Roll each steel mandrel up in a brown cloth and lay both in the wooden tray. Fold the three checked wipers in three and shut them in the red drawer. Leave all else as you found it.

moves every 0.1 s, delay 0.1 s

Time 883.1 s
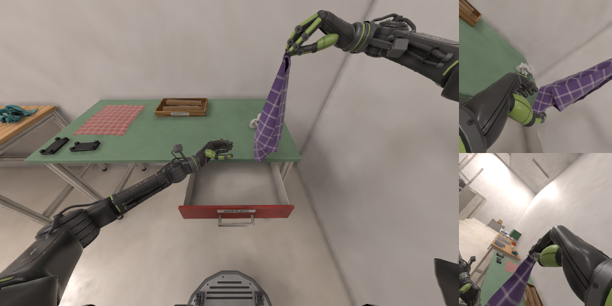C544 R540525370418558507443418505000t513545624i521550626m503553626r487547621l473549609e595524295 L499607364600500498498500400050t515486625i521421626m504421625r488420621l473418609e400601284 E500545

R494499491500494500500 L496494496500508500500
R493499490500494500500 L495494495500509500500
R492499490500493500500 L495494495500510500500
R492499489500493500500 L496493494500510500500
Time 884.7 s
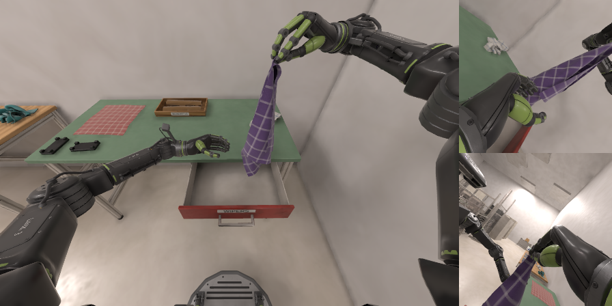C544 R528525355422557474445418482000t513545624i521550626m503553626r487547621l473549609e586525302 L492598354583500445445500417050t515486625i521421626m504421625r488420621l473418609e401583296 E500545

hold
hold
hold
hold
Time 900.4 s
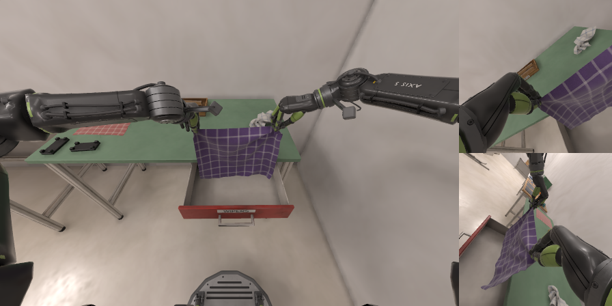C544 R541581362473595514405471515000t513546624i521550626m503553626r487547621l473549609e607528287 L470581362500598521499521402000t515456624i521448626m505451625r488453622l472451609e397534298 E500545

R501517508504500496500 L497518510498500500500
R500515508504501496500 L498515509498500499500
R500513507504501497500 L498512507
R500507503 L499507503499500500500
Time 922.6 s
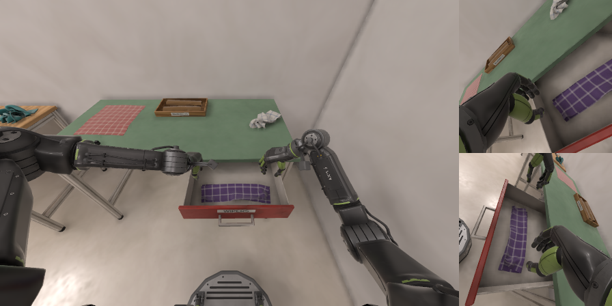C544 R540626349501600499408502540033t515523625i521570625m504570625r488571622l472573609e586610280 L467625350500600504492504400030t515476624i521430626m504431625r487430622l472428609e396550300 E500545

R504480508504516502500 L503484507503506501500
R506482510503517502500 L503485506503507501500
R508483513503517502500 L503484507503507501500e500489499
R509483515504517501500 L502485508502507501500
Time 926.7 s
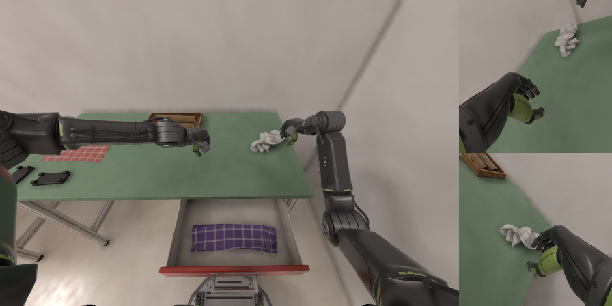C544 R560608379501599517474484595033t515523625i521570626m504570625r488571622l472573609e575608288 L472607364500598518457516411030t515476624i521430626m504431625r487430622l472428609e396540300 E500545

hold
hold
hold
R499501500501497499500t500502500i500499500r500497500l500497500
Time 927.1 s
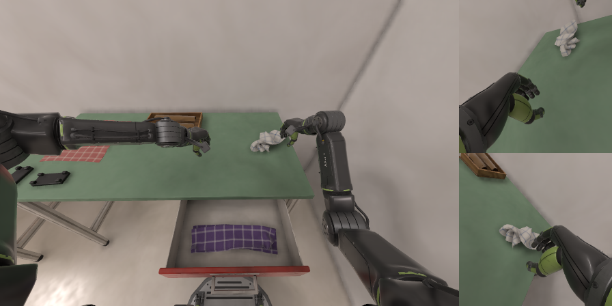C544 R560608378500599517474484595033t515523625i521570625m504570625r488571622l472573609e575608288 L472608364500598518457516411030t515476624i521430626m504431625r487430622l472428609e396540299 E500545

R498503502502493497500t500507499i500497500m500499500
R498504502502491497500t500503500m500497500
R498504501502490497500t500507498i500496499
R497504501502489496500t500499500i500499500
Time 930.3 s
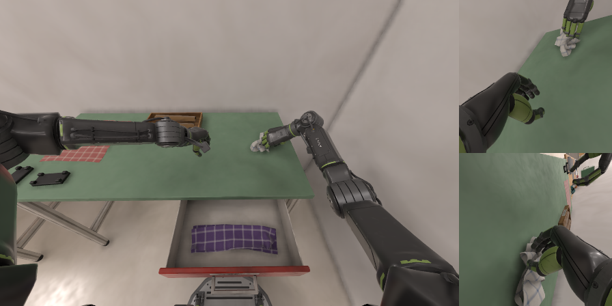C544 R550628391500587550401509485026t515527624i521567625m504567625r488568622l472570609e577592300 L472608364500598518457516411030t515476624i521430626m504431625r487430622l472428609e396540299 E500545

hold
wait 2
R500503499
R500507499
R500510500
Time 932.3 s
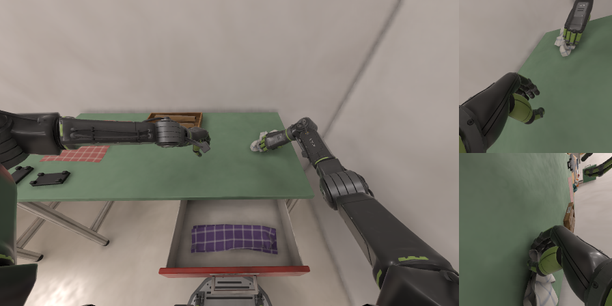C544 R550638395500587550401509485026t515527624i521567625m504567625r488568622l472570609e572588304 L472608364500598518457516411030t515476624i521430626m504431625r487430622l472428609e396540299 E500545

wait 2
Rt500504500i500495500m500495500r500495500l500495500
R499498499
R498499499t500504500i500494500m500495500r500495500l500495500
R498499499t500504500i500494500m500495500r500495500l500494500
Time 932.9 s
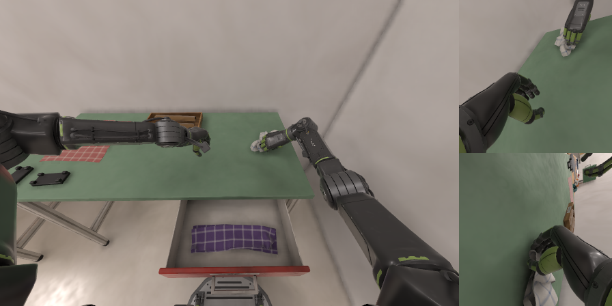C544 R550638395500587550401509485021t515529624i521564626m504565625r488565622l472567609e572588304 L472608364500598518457516411030t515476624i521430626m504431625r487430622l472428609e396540299 E500545

R498499499t500504500i500494500m500495500r500495500l500494500
R498498500t500504500i500494500m500495500r500495500l500494500
Rt500504500i500494500m500495500r500495500l500494500
R498498499t500504500i500494500m500495500r500495500l501494500
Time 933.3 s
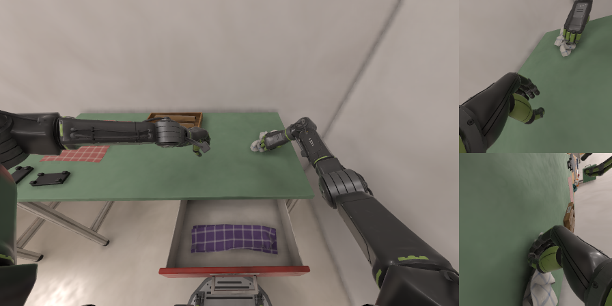C544 R549638396500587550401509485009t515533624i521557626m504558625r488559622l472560609e571587305 L472608364500598518457516411030t515476624i521430626m504431625r487430622l472428609e396540299 E500545

R498498499t500504500i500493499m500495500r500495500l501494500
Rt500504500i500494498m500495500r500495500l500494500
R499499499t500505500m500495500r500494500
Rt500506500m500495500r500495500
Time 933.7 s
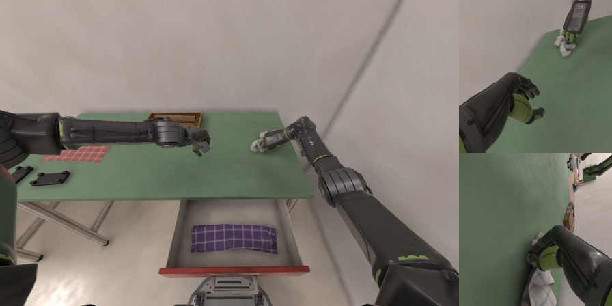C544 R549638396500587550401509485000t515537625i522550626m504552626r488552622l472551610e571586305 L472608364500598518457516411030t515476624i521430626m504431625r487430622l472428609e396540299 E500545

Rt500507499
Rt501509497i499498499m500497498
Rt502520492i498491496m501494496
Rt504530487i498485494m501491495
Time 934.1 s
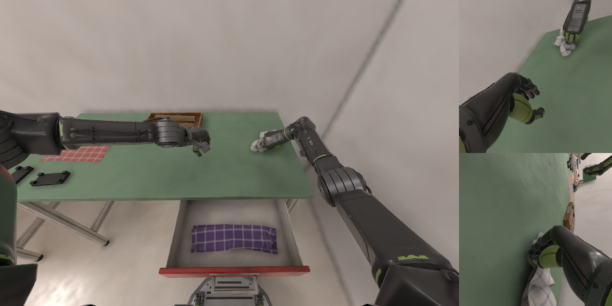C544 R549638397500587550401509485000t515539625i522550625m504550626r488547622l472549610e570586305 L472608364500598518457516411030t515476624i521430626m504431625r487430622l472428609e396540299 E500545

Rt504532485i498484493m501490495
hold
Ri501483492
hold
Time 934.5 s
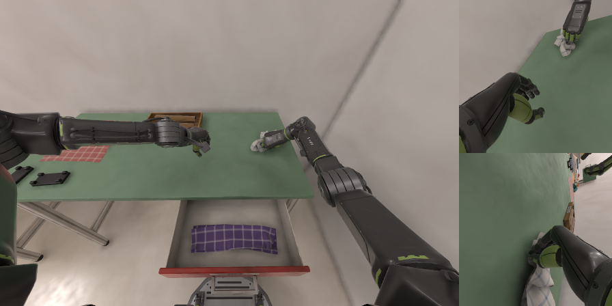C544 R549638397500587550401509485000t514542624i520549625m505549626r488547622l472549610e570586305 L472608364500598518457516411030t515476624i521430626m504431625r487430622l472428609e396540299 E500545

R500498498
R500497498
R500494497
R499491495
R499488494
R499486494
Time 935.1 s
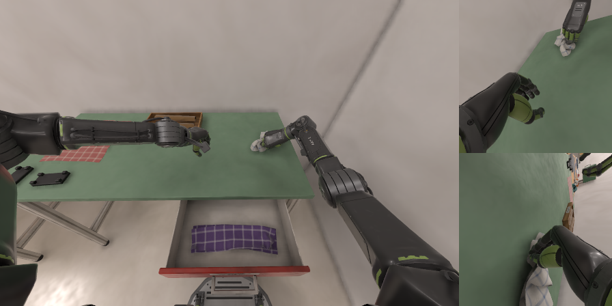C544 R549636396500587550401509485000t514542624i520549625m505549626r488547622l472549610e571587304 L472608364500598518457516411030t515476624i521430626m504431625r487430622l472428609e396540299 E500545

R500485494
R499485493
R499484494
R499484494
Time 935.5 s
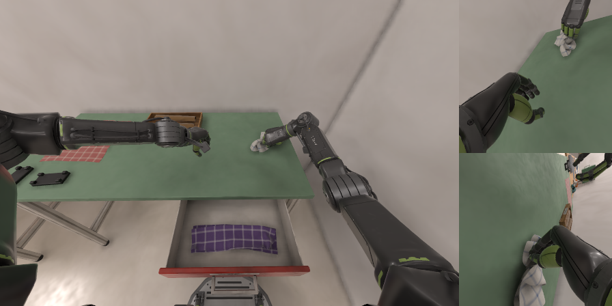C544 R548630394500587550401509485000t514542624i520549625m505549626r488547622l472549610e574589303 L472608364500598518457516411030t515476624i521430626m504431625r487430622l472428609e396540299 E500545

R499485494
R499487494500499500500e499501500
R499488495
R499490496
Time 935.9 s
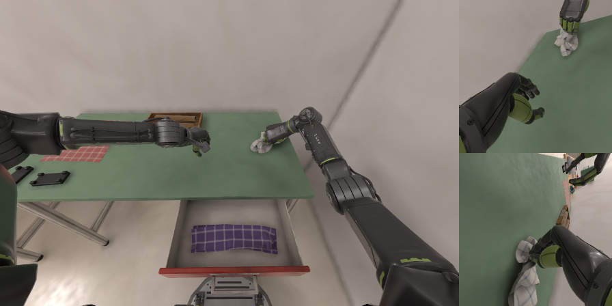C544 R548625392500587550401509485000t514542624i520549625m505549626r488547622l472549610e576590302 L472608364500598518457516411030t515476624i521430626m504431625r487430622l472428609e396540299 E500545

R499493498
hold
hold
hold
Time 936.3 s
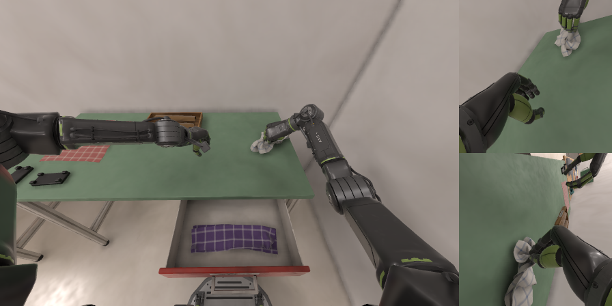C544 R547622391500587550402509485000t514542624i520549625m505549626r488547622l472549610e576590302 L472607364500598518457516411030t515476624i521430626m504431625r487430622l472428609e396540299 E500545

hold
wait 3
R499491498500500502500
R499482496499500505500
R500477495498500506500
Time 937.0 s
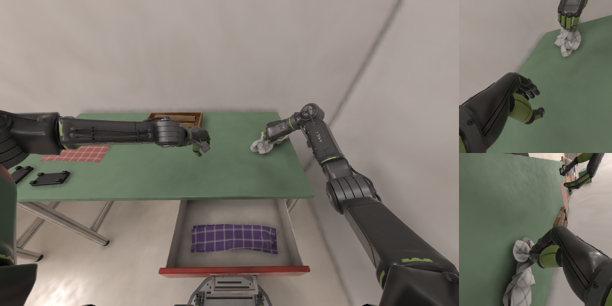C544 R547619391498587550401506485000t514542624i520549625m505549626r488547622l472549610e576590302 L472607364500598518457516411030t515476624i521430626m504431625r487430622l472428609e396540299 E500545

R500476495498499506500
R499475495498499507500
R499474494498499507500
R499473493497499507500
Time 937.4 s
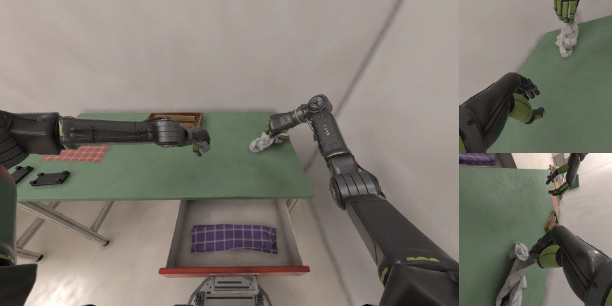C544 R546611390490588547401498484000t514542624i520549625m505549626r488547622l472549610e577587303 L472607364500598518457516411030t515476624i521430626m504431625r487430622l472428609e396540299 E500545

R498471493497499508500
R498470493497499509500
R498469493497499509500
R498469493497499509500
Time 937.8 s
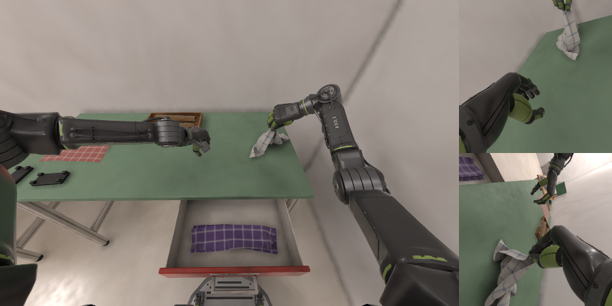C544 R545599387479588543403485483000t514542625i520549625m505549626r488547622l472549610e578583304 L472607364500598518457516411030t515476624i521430626m504431625r487430622l472428609e396540299 E500545

R497468493497499509500
R497467492497499509500e496489505
R497468492496500509500e496489505
R497467492495500509500e495487506
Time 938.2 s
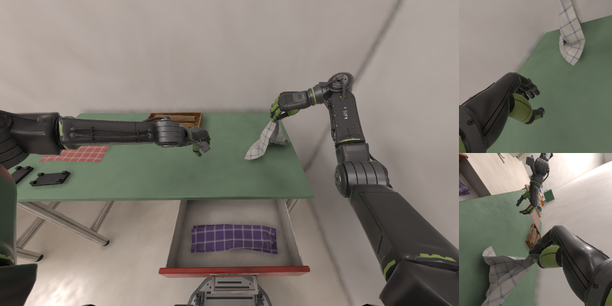C544 R544585384467586539406471482000t514542625i520549625m505549626r488547622l472549610e578579306 L472607364500598518457516411030t515476624i521430626m504431625r487430622l472428609e396540299 E500545

R497467492494499509500e496484506
R497467491494499509500
R497467491494500509500
R497467491494500509500
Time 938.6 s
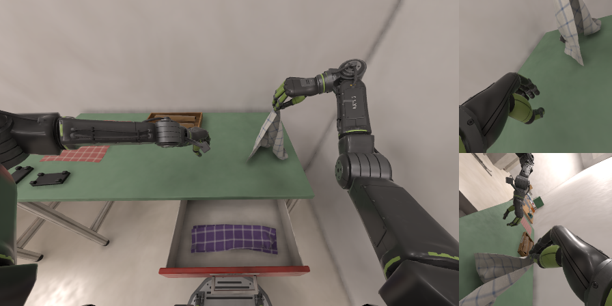C544 R542570381453583531411456486000t514542624i520549625m505549626r488547622l472549610e577573308 L472608364500598518457516411030t515476624i521430626m504431625r487430622l472428609e396540299 E500545

R496467492494500509500
R496468492494500509500
R496468491495499509500
R496469491495499509500
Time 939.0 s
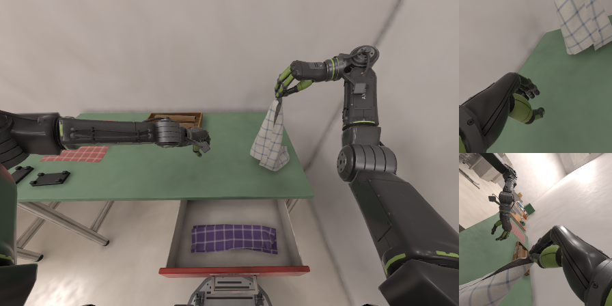C544 R540556377442578523418443490000t514542624i520549625m505549626r488547622l472549610e577568309 L472608364500598518457516411030t515476624i521430626m504431625r487430622l472428609e396540299 E500545

R496469491495500509500
R496471491494500508500
R496471491495500508500
R496472491495500508500
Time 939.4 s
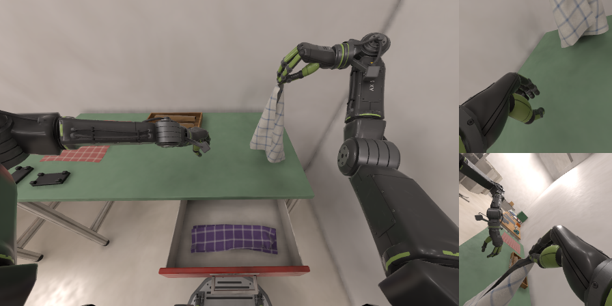C544 R538543374433572517426433495000t514542624i520549625m505549626r488547622l472549610e576564310 L472608364500598518457516411030t515476624i521430626m504431625r487430622l472428609e396540299 E500545

R496473492495500508500e492492504
R496475492495499507500e492493502
R495477492496499507500
R497478493496500507500
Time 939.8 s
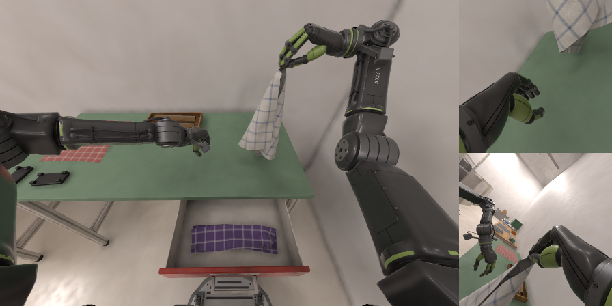C544 R536531371425565511434425500000t514542624i520549625m505549626r488547622l472549610e574561311 L472607364500598518457516411030t515476624i521430626m504431625r487430622l472428609e396540299 E500545

R497478492496500506500
R497480493497500505500
R497483494497500505500
R498490496
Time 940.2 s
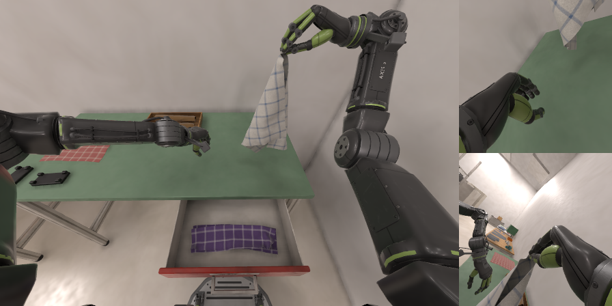C544 R535523369420560508440420504000t514542624i520549625m505549626r488547622l472549610e573560312 L472607364500598518457516411030t515476624i521430626m504431625r487430622l472428609e396540299 E500545

R499496497
R500499498500500501500
hold
Rt505530485
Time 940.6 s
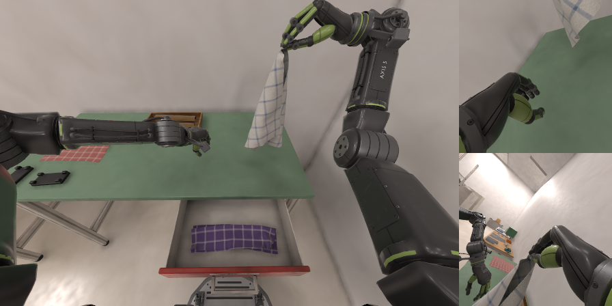C544 R534520368418557507443418505000t514542624i520549625m505549626r488547622l472549610e573560312 L472607364500598518457516411030t515476624i521430626m504431625r487430622l472428609e396540299 E500545

hold
hold
B499500500
B492500500
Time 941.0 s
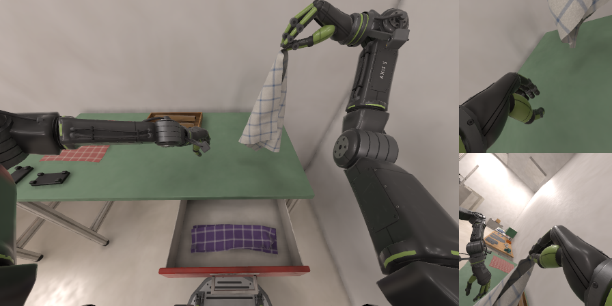C544 R534520368418557507443418505000t514542624i520549625m505549626r488547622l472549610e573560312 L472607364500598518457516411030t515476624i521430626m504431625r487430622l472428609e396540299 E500545

B479500500
B464500501
B453500501
B444500501
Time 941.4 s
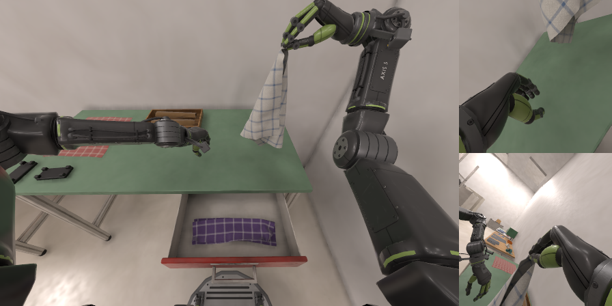C545 R534521367418557507443418505000t514542624i520549625m505549626r488547622l472549610e573560312 L472608362500599517457515411030t515476624i521430626m504431625r487430622l472428609e396539298 E500545

B440500501
R499500501 B440500502
B443500502
B450500501
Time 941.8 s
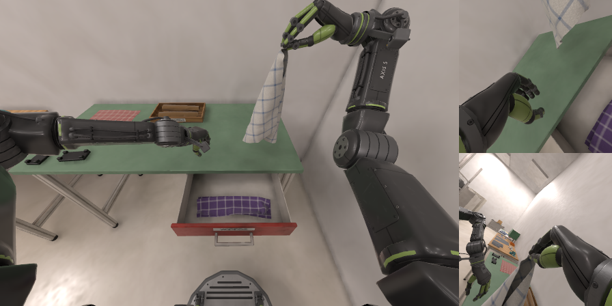C544 R534520368418557507443418505000t514542624i520549625m505549626r488547622l472549610e573560316 L472607364500598518457516411030t515476624i521430626m504431625r487430622l472428609e396540303 E500545

B460500500
B473500500
B486500501
hold
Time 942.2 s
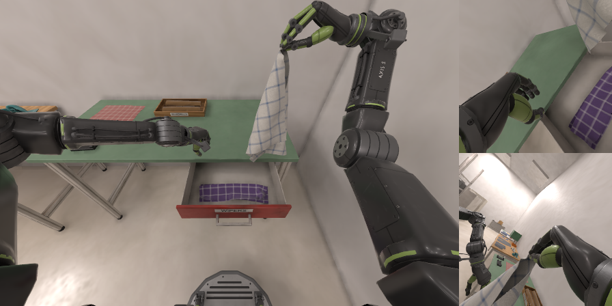C544 R534520369418557507443418505000t514542624i520549625m505549626r488547622l472549610e572560315 L472607365500598518457516411030t515476624i521430626m504431625r487430622l472428609e397540302 E500545

R500501504
hold
hold
hold
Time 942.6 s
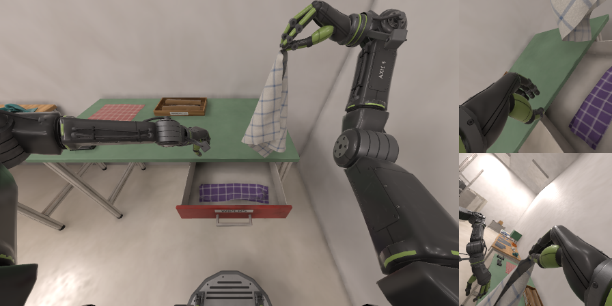C545 R534521368418557507443418505000t514542624i520549625m505549626r488547622l472549610e572560311 L472608364500599517457515411030t515476624i521430626m504431625r487430622l472428609e396540298 E500545

hold
hold
hold
hold
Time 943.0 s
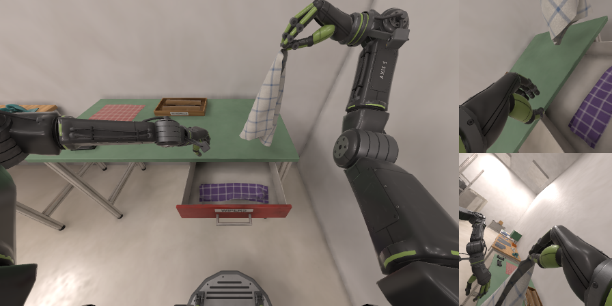C544 R534520368418557507443418505000t514542624i520549625m505549626r488547622l472549610e572560312 L472607364500598518457516411030t515476624i521430626m504431625r487430622l472428609e396540299 E500545

L500499499
hold
hold
hold
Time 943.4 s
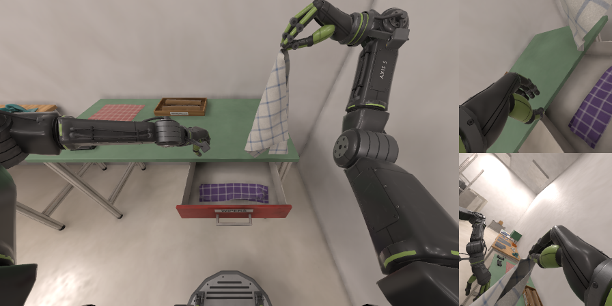C544 R534520368418557507443418505000t514542624i520549625m505549626r488547622l472549610e572560312 L472607364500598518457516411030t515476624i521430626m504431625r487430622l472428609e396540299 E500545

hold
hold
hold
hold
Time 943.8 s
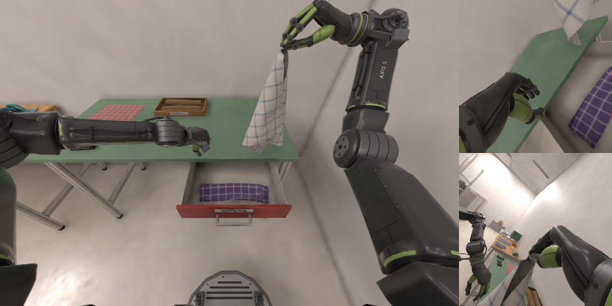C544 R534520368418557507443418505000t514542624i520549625m505549626r488547622l472549610e572560312 L472607364500598518457516411030t515476624i521430626m504431625r487430622l472428609e396540299 E500545

hold
hold
hold
hold
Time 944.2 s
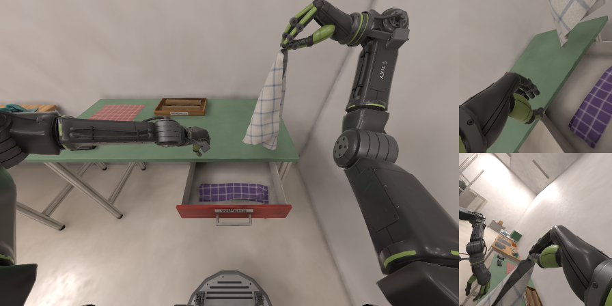C544 R534520368418557507443418505000t514542624i520549625m505549626r488547622l472549610e572560312 L472607364500598518457516411030t515476624i521430626m504431625r487430622l472428609e396540299 E500545

hold
hold
hold
hold
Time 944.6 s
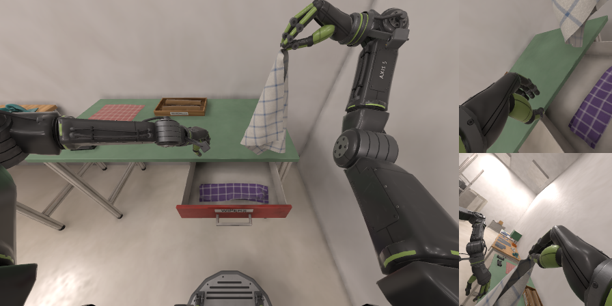C544 R534520368418557507443418505000t514542624i520549625m505549626r488547622l472549610e572560312 L472607364500598518457516411030t515476624i521430626m504431625r487430622l472428609e396540299 E500545

hold
hold
hold
hold
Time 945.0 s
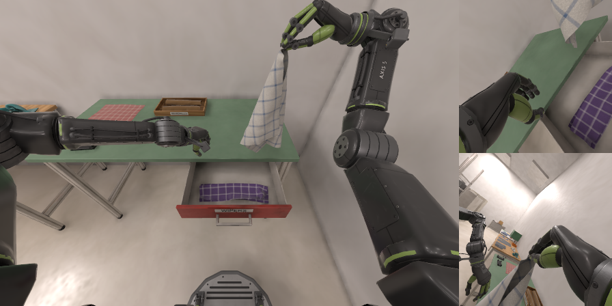C544 R534520368418557507443418505000t514542624i520549625m505549626r488547622l472549610e572560312 L472607364500598518457516411030t515476624i521430626m504431625r487430622l472428609e396540299 E500545

hold
hold
hold
hold
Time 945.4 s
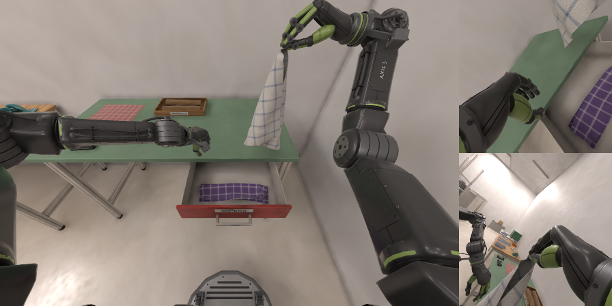C544 R534520368418557507443418505000t514542624i520549625m505549626r488547622l472549610e572560312 L472607364500598518457516411030t515476624i521430626m504431625r487430622l472428609e396540299 E500545

hold
hold
hold
hold
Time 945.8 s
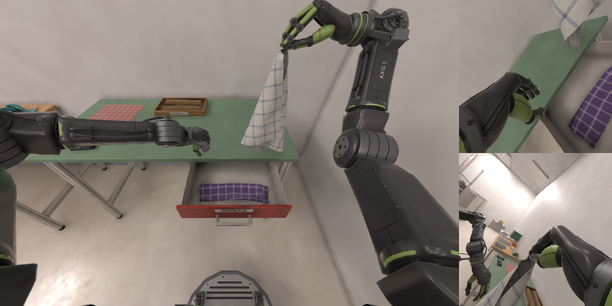C544 R534520368418557507443418505000t514542624i520549625m505549626r488547622l472549610e572560312 L472607364500598518457516411030t515476624i521430626m504431625r487430622l472428609e396540299 E500545

hold
hold
hold
hold
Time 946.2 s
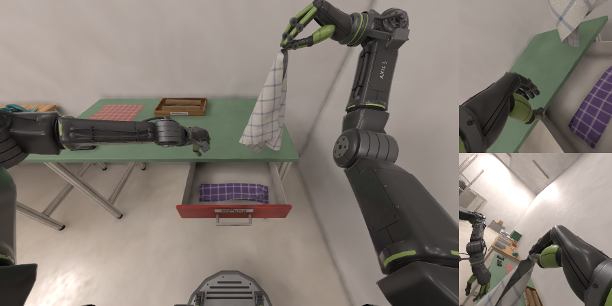C544 R534520368418557507443418505000t514542624i520549625m505549626r488547622l472549610e572560312 L472607364500598518457516411030t515476624i521430626m504431625r487430622l472428609e396540299 E500545

hold
hold
hold
hold
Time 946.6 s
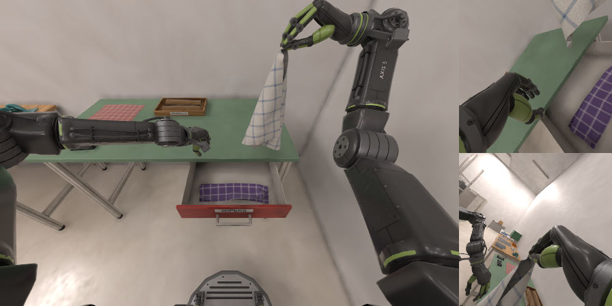C544 R534520368418557507443418505000t514542624i520549625m505549626r488547622l472549610e572560312 L472607364500598518457516411030t515476624i521430626m504431625r487430622l472428609e396540299 E500545

hold
hold
hold
hold
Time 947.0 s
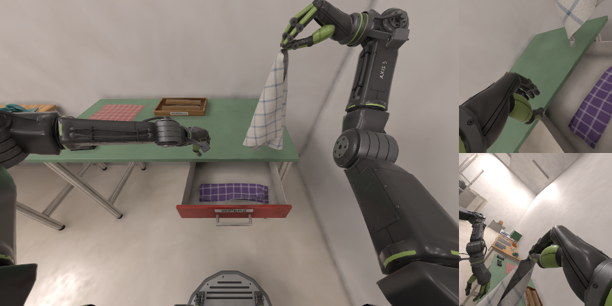C544 R534520368418557507443418505000t514542624i520549625m505549626r488547622l472549610e572560312 L472607364500598518457516411030t515476624i521430626m504431625r487430622l472428609e396540299 E500545

hold
hold
hold
hold
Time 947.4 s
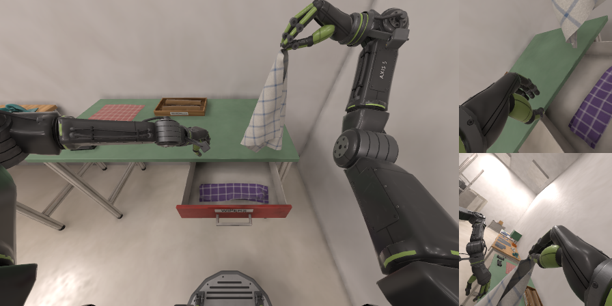C544 R534520368418557507443418505000t514542624i520549625m505549626r488547622l472549610e572560312 L472607364500598518457516411030t515476624i521430626m504431625r487430622l472428609e396540299 E500545

hold
hold
hold
hold
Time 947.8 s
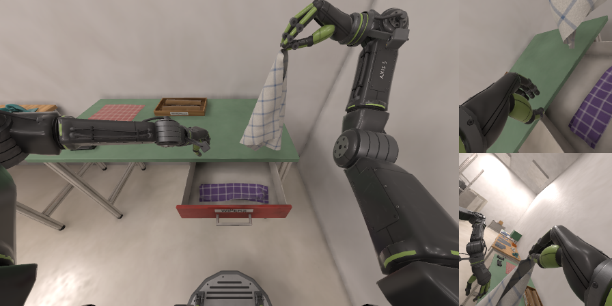C544 R534520368418557507443418505000t514542624i520549625m505549626r488547622l472549610e572560312 L472607364500598518457516411030t515476624i521430626m504431625r487430622l472428609e396540299 E500545

hold
hold
hold
hold
